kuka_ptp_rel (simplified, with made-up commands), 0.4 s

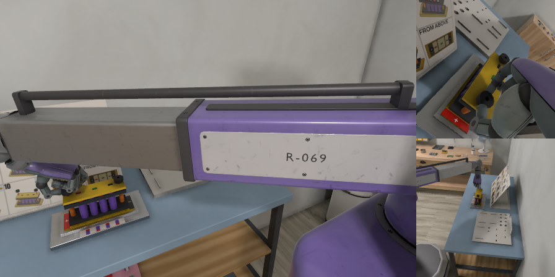R joints -47 85 296 -27 -109 131, 604 461 925, 2 2 -100, 4 -100 -2, 4, tips 19 30 104, 18 65 105, 7 33 70, -8 29 64, -17 31 56. Torso joints 691. Base. Camera -9 408 1317, 79 -45 -42, -50 -87 0

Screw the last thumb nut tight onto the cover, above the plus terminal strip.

PTP_REL {A1 -1.54, A2 -0.49, A3 -37.2, A4 -7.56, A5 10.55, A6 -20.77}
GRIP(6.7)
SET_thumb({thumb_x 0.3, thumb_y -5.1, thumb_z 1.3})
SET_index({index_x -1.0, index_y 5.4, index_z 1.3})
SET_ring({ring_x 0.5, ring_y 0.1, ring_z 0.5})
SET_little({little_x -0.4, little_y 0.1, little_z -0.6})
